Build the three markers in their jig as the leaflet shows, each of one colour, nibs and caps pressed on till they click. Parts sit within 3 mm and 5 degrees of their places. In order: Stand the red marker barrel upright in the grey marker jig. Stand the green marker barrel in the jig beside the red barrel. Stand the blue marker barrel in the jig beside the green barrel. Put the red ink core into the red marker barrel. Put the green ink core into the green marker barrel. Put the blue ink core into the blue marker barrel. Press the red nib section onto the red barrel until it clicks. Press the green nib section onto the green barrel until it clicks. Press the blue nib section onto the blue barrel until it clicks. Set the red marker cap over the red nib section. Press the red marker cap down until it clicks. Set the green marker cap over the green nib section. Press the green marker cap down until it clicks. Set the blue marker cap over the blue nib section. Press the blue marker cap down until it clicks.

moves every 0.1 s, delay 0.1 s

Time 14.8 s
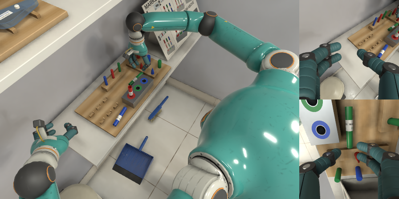C555 R485678421500600500422500562028t500476646i512522647m488522647e557632432 L427643323480557579597501523029t500524645i512477646m488478646e469635214

R499526501t500505500i500495500m500495500
R500520500
R500513499t500505500i500495500m500495500
Rt500505500i500494500m500494500
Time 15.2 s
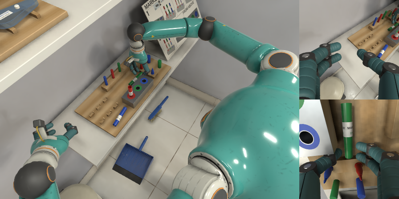C555 R485689421499600500422500563023t500479646i512519647m488519647e558637432 L427643323480557579597501523029t500524645i512477646m488478646e469635214

Rt500505500i500495500m500495500
Rt500505500i500494500m500494500
R499501500501501500500t500503500i500494500m500494500
R499501500t500504499i500497499m500497499
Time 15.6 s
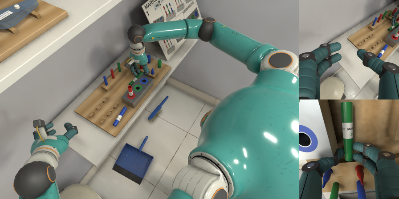C555 R485690421499600500422499563014t500483646i512515647m488514647e558638432 L427643323480557579597501523029t500524645i512477646m488478646e469635214

Rt500509496i500495497m500495497
Rt500514494i500492496m500492496
R499500500t500515493i500491496m500491496
R498498500t500514494i500490496m500490496
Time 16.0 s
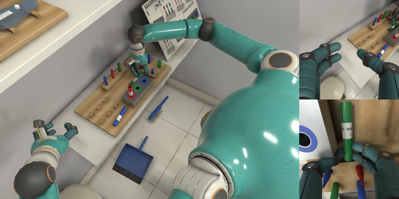C555 R485690421499600501423499563012t500484646i512513647m488513647e558638432 L427643323480557579597501523029t500524645i512477646m488478646e469635214

R493497503499500500500
R489498506498500501500
R488500507
R490502506499500501500
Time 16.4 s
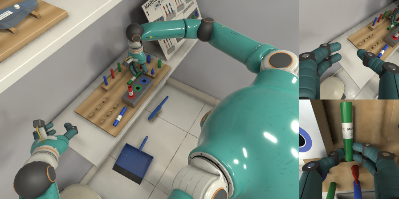C555 R482690423499600499422500563011t500485645i512513647m488513647e556638431 L427643323480557579597501523029t500524645i512477646m488478646e469635214

R494502503t500511496i500491497m500492497
Rt500509497i500493498m500493498
hold
Ri500493497
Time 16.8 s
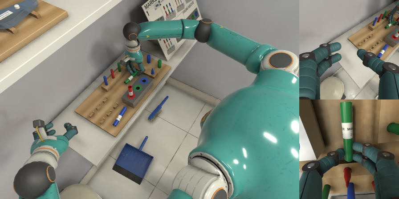C555 R479690424498600498422500563011t500484645i512513647m488513647e554638430 L427643323480557579597501523029t500524645i512477646m488478646e469635214

hold
Rt500507498i500494498m500494498
Rt500502499i500498499m500498499
Rt500499500i500501500m500501500
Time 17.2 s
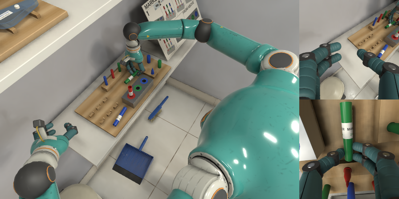C555 R479690425498600498422499563012t500484646i512513647m488513647e554638430 L427643323480557579597501523029t500524645i512477646m488478646e469635214

Rt500498500i500503500m500502500
Rt500497500i500504500m500504500
Rt500496500i500504500m500505500
Rt500495500i500505500m500506500
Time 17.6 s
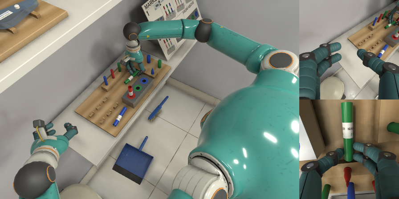C555 R479690425498600498422499563016t500482646i512516647m488515647e554638430 L427643323480557579597501523029t500524645i512477646m488478646e469635214

hold
hold
Ri500501500m500501500
hold
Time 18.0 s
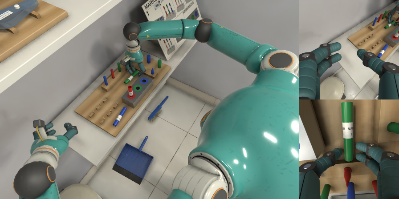C555 R479690425498600498422499563026t500478646i512521647m488520647e554638430 L427643323480557579597501523029t500524645i512477646m488478646e469635214

R498500498
R496500494
R491500487501500500500
R488501481501501499500t500499500
R486501479502501499500t500498500
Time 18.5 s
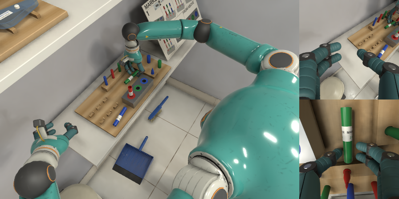C555 R477690423498600498423499563024t500479645i512520647m488520647e552637429 L427643324480557579597501523029t500524645i512477646m488478646e469635214

R487501481t500504500i500496500m500495500
R490501486501500500500i500495500
R494501492501500500500t500505500m500494500
R497500496t500505500i500495500m500494500
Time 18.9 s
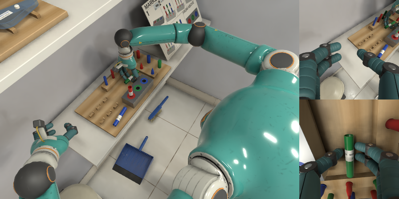C555 R472690415499600500423500564019t500481645i512517647m488518647e546637423 L427643323480557579597501523029t500524645i512477646m488478646e469635214

Rt500505500i500495500m500494500
Rt500499500i500495500m500499500
Rt500505498i500497498m500496498
Rt500510496i500494497m500493497
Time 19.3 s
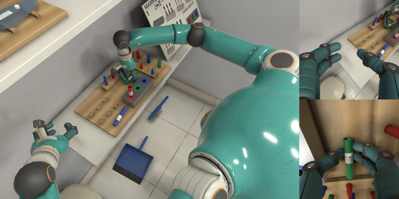C555 R471690414499600500423499564013t500483646i512514647m488514648e545637422 L427643323480557579597501523029t500524645i512477646m488478646e469635214

Rt500515494i500492496m500490496
hold
Ri500490496m500490496
hold
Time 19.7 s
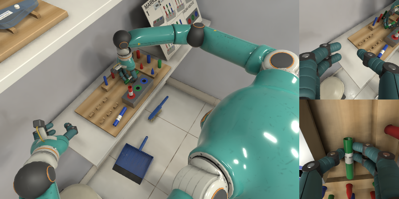C555 R471690414499600500423499564011t500485645i512513646m488513647e545637422 L427643323480557579597501523029t500524645i512477646m488478646e469635214

hold
R500496500
R500491500500500501500
R501483499498502505500
R502477499496505511500
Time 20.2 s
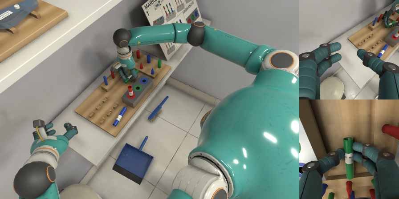C555 R471688414498600500423498564011t500485645i512513646m488513647e545636423 L427643323480557579597501523029t500524645i512477646m488478646e469635214

R504474498492508519500
R506474496489510525500
R508476495487511528500
R508478494485511529500
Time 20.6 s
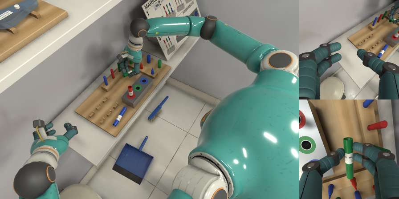C555 R472676413466594492435483575011t500485645i512513646m488513647e559637433 L427643323480557580597501523029t500524645i512477646m488478646e469635214

R508480492483510528500e551530518
R508482491482509527500
R509484490482508527500
R510485488481507527500
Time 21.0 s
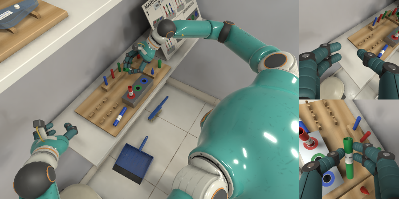C555 R475666409428567481457479588011t500485645i512513646m488513647e581648441 L427643323480557580597501523029t500524645i512477646m488478646e469635214

R512486485480506527500
R513488483479505527500
R515494480480503526500
R515501478482502523500
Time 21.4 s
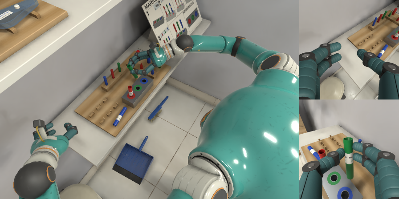C555 R480660402407526475472490595011t500485645i512513646m488513647e600666438 L427643323480557580597501523029t500524645i512477646m488478646e469635214

R512507483487501516500
R507511489493500509500
R503508495497500504500
hold
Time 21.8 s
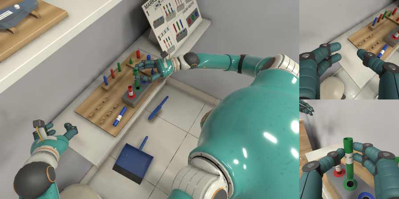C555 R485662396403502474474499597011t500485645i512513646m488513647e609684426 L427643323480557579597501523029t500524645i512477646m488478646e469635214

hold
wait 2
R501502501
R502505502500500499500
R501508502
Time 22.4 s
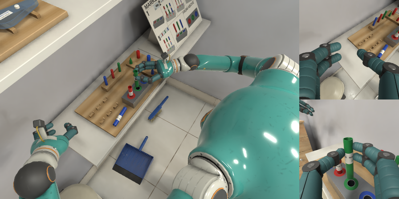C555 R485663396403501474474499597011t500485645i512513646m488513647e610685425 L427643323480557579597501523029t500524645i512477646m488478646e469635214

R501509502499500499500
R501508501
R500505500
R500505500
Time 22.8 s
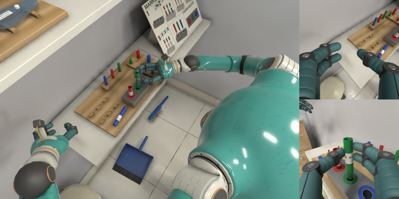C555 R485666397403502474474500597011t500485645i512513646m488513647e612684425 L427643323480557579597501523029t500524645i512477646m488478646e469635214

R500506500
R500509500
R500511500
R500513500
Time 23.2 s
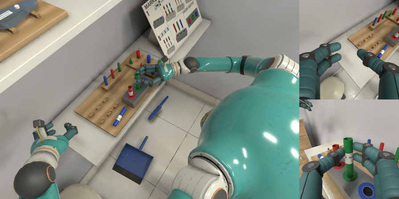C555 R485669397403502474474500597011t500485645i512513646m488513647e613685425 L427643323480557579597501523029t500524645i512477646m488478646e469635214

R500513500
R500511500
R500508500
R500504500
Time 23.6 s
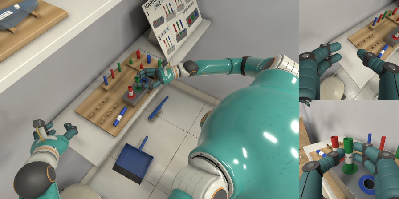C555 R485674397403502474474500597011t500485645i512513646m488513647e614685425 L427643323480557579597501523029t500524645i512477646m488478646e469635214

hold
hold
R500501499t500510496i500493497m500492497
Rt500503499i500498499m500497499
R500501500t500499500i500501500m500501500
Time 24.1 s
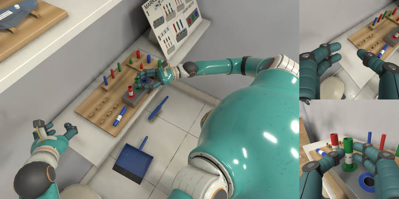C555 R485675397403502474474500597011t500485645i512513646m488513647e614685425 L427643323480557579597501523029t500524645i512477646m488478646e469635214

Rt500498500i500502500m500502500
R500498500t500497500i500503500m500503500
R501496500t500496500i500504500m500504500
R502493501t500493500i500507500m500507500
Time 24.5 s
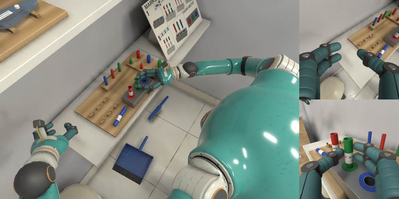C555 R485675397403503474474500597016t500482645i512516646m488515647e614685424 L427643323480557579597501523029t500524645i512477646m488478646e469635214

R504489502t500495500
R506483502
R507478501501500499500
R502472498504500496500
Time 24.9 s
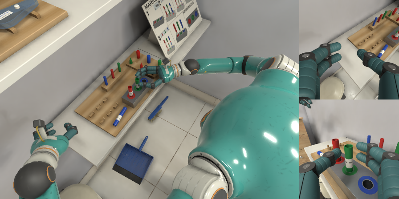C555 R487670397403502474474500597028t500477646i512522646m488522647e615684425 L427643323480557579597501523029t500524645i512477646m488478646e469635214

R495467491509499492500
R487470481515498486500
R482476472519497481500
R480485469521496479500
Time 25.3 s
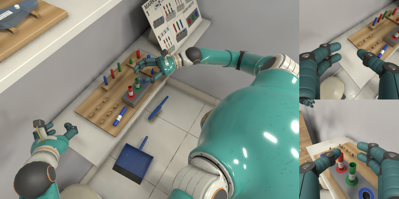C555 R485658393405518474472491596029t500476645i512522646m488522647e604679430 L427643323480557579597501523029t500524645i512477646m488478646e469635214

R480494470522494477500
R481501472523493476500
R482504473522491476500
R482507473521489476500
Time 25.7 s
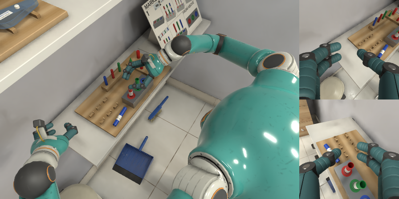C555 R476655380420556478459475588029t500476645i512522646m488522647e572657435 L427643323480558579597501523029t500524645i512477646m488478646e469635214

R483510474519488476500
R483513475518488475500
R483517477517487475500
R484522478515486476500
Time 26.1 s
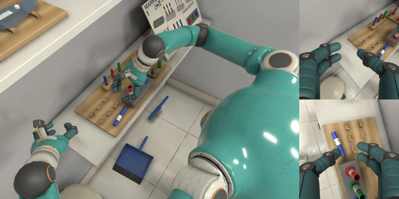C555 R468661369451586487434474570029t500476645i512522646m488522647e547638424 L427643323480558579597501523029t500524645i512477646m488478646e469635214

R485527480512486476500
R487533484510488478500
R490536488508490482500
R494529493504493489500
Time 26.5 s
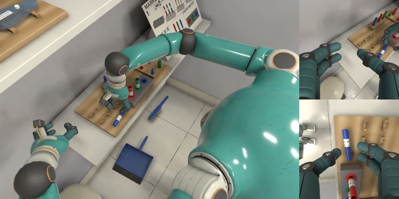C555 R463673360488599497414492551029t500476645i512522646m488522647e530630402 L427643323480558579597501523029t500524645i512477646m488478646e469635214

R497519498502497495500
R499510501501499498500
hold
hold
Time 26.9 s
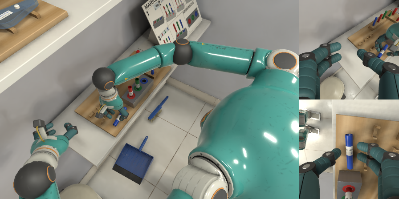C555 R461682358501600500410500544029t500476645i512522646m488522647e526632393 L427643323480558579597501523029t500524645i512477646m488478646e469635214

R499504499
R499508498
R499514498500501501500
R499517499499502501500t500504500i500496500m500495500
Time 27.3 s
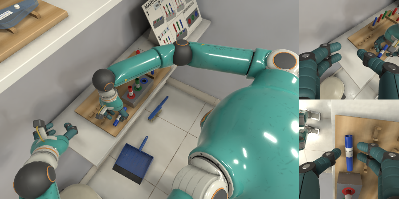C555 R461684358501600500410500544029t500476645i512522646m488522647e526633393 L427643323480557579597501523029t500524645i512477646m488478646e469635214

R500515499t500505500i500495500m500494500
R500510499t500505500
R500505500t500505500i500495500m500494500
Rt500505500i500495500m500494500
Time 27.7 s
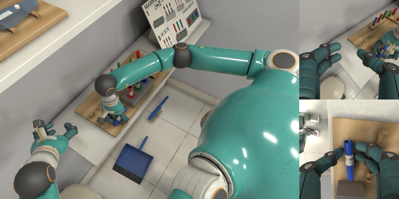C555 R461690357500600500411500546020t500480645i512519646m488518647e526636393 L427643323480557579597501523029t500524645i512477646m488478646e469635214

Ri500495500
Rt500505500i500495500m500493499
Rt500500499i500499500m500493499
Rm500492499
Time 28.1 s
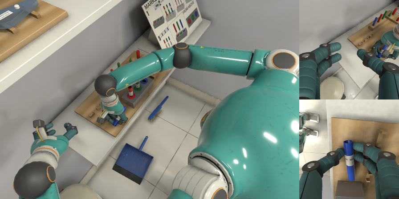C555 R460690357499600500411499546014t500484646i512515647m488516648e526636393 L427643323480557579597501523029t500524645i512477646m488478646e469635214

Rt500504498i500496498m500496498
Rt500511497i500493497m500493497
Rt500515495i500490496m500490496
Rt500514495i500490497m500489496
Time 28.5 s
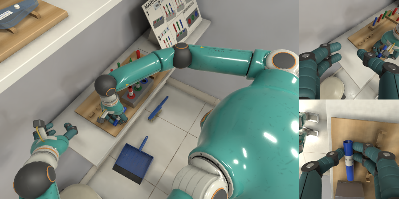C555 R460690357499600500411499546013t500484645i512514646m488514647e526636393 L427643323480557579597501523029t500524645i512477646m488478646e469635214

hold
Ri500489496m500488496
R501498500
R501493500500501500500
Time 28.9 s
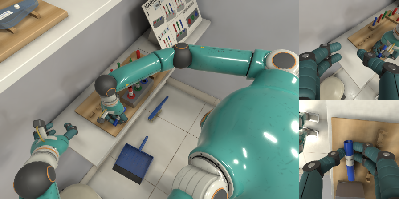C555 R461690357499600500411500546011t500486645i512514647m488514647e526636393 L427643323480557579597501523029t500524645i512477646m488478646e469635214

R500482500500502502500
R501472501499503505500e503492511
R503462504496505509500
R506456507494507513500
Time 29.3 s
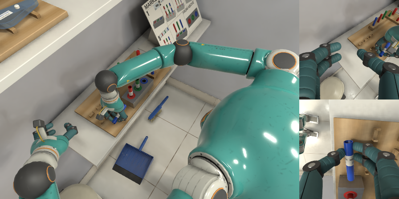C555 R461683357496600499412497548011t500485645i512514647m488514647e527634395 L427643323480557579597501523029t500524645i512477646m488478646e469635214

R508454510493510517500
R509456513491511519500
R511459516489512520500
R513462519487512521500e531509540
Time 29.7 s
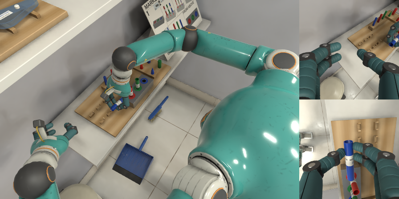C555 R464663361470595492423481561011t500485645i512514647m488514647e535630411 L427643323480557580597501523029t500524645i512477646m488478646e469636214

R515468522486511521500e535517538
R517471525485511521500
R518476528484511521500
R519481530483510521500
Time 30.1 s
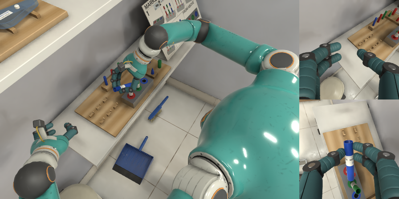C555 R470647371439577484444472578011t500485645i512514647m488514647e551636428 L427643323480557580597501523029t500524645i512477646m488478646e469635214

R521488533482508521500
R522495536481507521500
R522504537480506520500e570556508
R521513536480505519500
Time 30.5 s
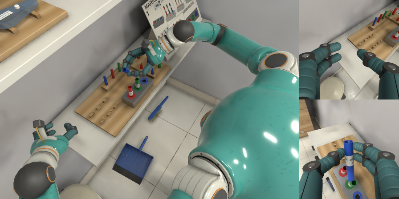C555 R479641385415548478464478591011t500485645i512514647m488514647e577652439 L427643323480557580597501523029t500524645i512477646m488478646e469635214

R520523534482503518500
R518531532483503517500
R515538528485502514500
R512539521489501511500
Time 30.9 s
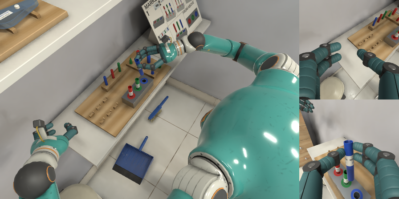C555 R489649400405516474473494596011t500485645i512514647m488514647e607675433 L427643323480557580597501523029t500524645i512477646m488478646e469635214

R508532514493501507500
R504520508496501504500
R501510503
hold
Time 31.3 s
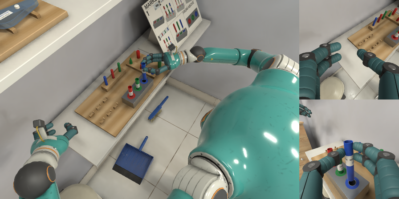C555 R493662406403501475475502597011t500485645i512514647m488514647e621678429 L427643323480557579597501523029t500524645i512477646m488478646e469635214

hold
hold
hold
R499502500501500500500
R499504500502500501500
